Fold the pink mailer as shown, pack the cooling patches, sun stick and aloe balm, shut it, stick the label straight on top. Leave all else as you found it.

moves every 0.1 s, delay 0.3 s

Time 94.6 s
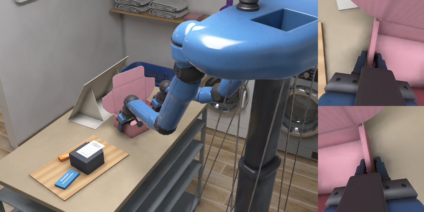C532 R492790700473591531576501565030e572721637 L449790663473591532576499565030e506723577

R501463499501500500506 L498452495500502501510
R500460500501498500500 L491458481498506502500
R500460502501496500506 L483469467496510502505
R499461505501492501500 L477480458494513502500
R499462507501487501500 L473488454494515503505
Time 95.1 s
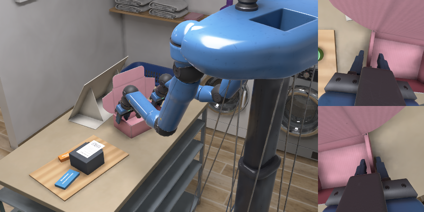C532 R492778700473591531576500565031e574722636 L448773662473590533577500564040e506724575

R499462510502483502500 L473491453494516503500
R499462511503481502500 L474490453494516503505
R500463511503480502503 L475489453494515503500
R501462511502480502504 L475489453494515503505
R500462512503479503500 L474489453493515503500
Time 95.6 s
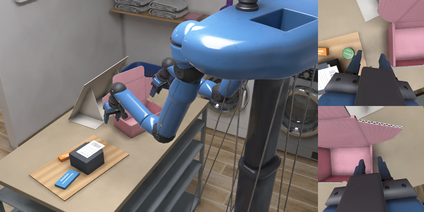C532 R491756703465589528562500579037e574721639 L436762640476592531590509543050e504727566

R500463512503477503500 L473489453493515503505
R500464513503475502500 L473490454494515503500
R501465514503474503503 L474490454494515504504
R502468514504472503500 L474489453494515504500
R502471514504472503500 L475488453494515503505
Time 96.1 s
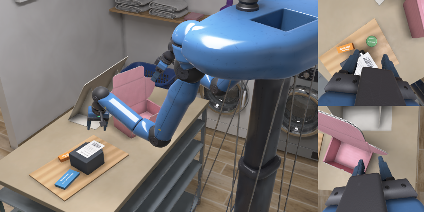C532 R492736710452586515525497597041e572716649 L422756613480594527598517513065e499727559

R502475514503472503500 L475489454494515503500
R503479514504472504503 L474489454494515503505
R503483514504471504500 L474489453493515503500
R503486513504472503500 L475489455494514504503
R503489511503477503500 L479491463495512503500
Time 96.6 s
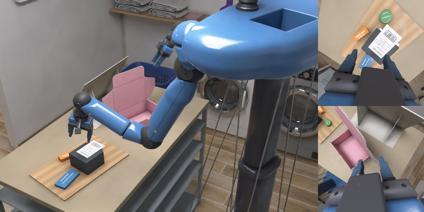C532 R492719717445583493473490596044e569704664 L408750588481596522596523482074e490724554

R503492508502484502500 L485493472496509502500
R502495504502491501500 L492496484
L498499495499501500500
R501500500500500500500
hold
